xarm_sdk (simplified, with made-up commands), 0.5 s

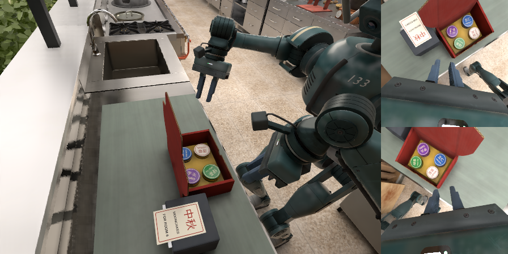R 475 -129 199, 29 28 -91, 71 -71 0, 27. L 472 186 219, 29 -29 -91, -71 -70 0, 22. Base. Camera 681 386 588, -22 -69 -69, -96 27 4
right.set_servo_cartesian([474.9, -128.7, 199.4, 179.9, -23.8, 45.2])
right.set_gripper_position(208)
left.set_servo_cartesian([472.1, 186.3, 218.8, -179.8, -23.9, -45.3])
left.set_gripper_position(173)
base.move(0.0, 0.0, 0.0)

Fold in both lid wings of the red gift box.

right.set_servo_cartesian([564.6, -147.7, 237.0, 180.0, -22.6, 75.4])
right.set_gripper_position(154)
left.set_servo_cartesian([562.3, 187.5, 256.6, -179.6, -22.7, -76.1])
left.set_gripper_position(157)
